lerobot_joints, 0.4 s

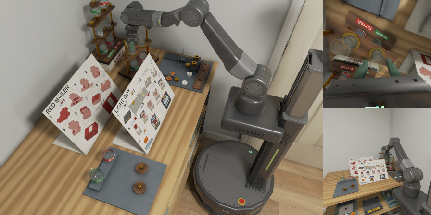R joints 6 57 42 4 74 -29, 764 -121 195, 13 5 -99, -38 93 0, 52. Torso joints 534. Base. Camera 162 1042 1165, 22 -61 -76, -94 -34 0
{"j1.pos": 5.6, "j2.pos": 57.4, "j3.pos": 41.8, "j4.pos": 3.7, "j5.pos": 73.5, "j6.pos": -28.7, "grip.pos": 47, "t1.pos": 534.4, "forward.pos": 0.0, "left.pos": 0.0, "turn_left.pos": 0.0}

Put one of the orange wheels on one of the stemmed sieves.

{"j1.pos": 5.7, "j2.pos": 56.9, "j3.pos": 40.9, "j4.pos": 3.7, "j5.pos": 74.9, "j6.pos": -28.7, "grip.pos": 52, "t1.pos": 534.4, "forward.pos": 0.0, "left.pos": 0.0, "turn_left.pos": 0.0}
